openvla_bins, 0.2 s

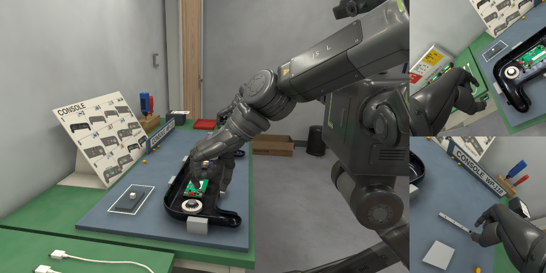R 96 -35 1238, -4 95 32, -98 -9 15, 6, tips 15 32 125, 16 62 126, 6 44 74, -9 40 66, -21 39 59. L 11 102 513, -1 95 32, 98 7 -17, 25, tips 15 -19 125, 15 -74 126, 7 -44 74, -10 -40 66, -21 -39 60. Base. Camera 428, 1 -95 -32

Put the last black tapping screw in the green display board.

128 135 131 128 128 128 16 128 128 128 128 128 128 128 128 128 128 128 128 128 128 128 128 128 128 128 128 128 66 128 128 128 128 128 128 128 128 128 128 128 128 128 128 128 128 128 128
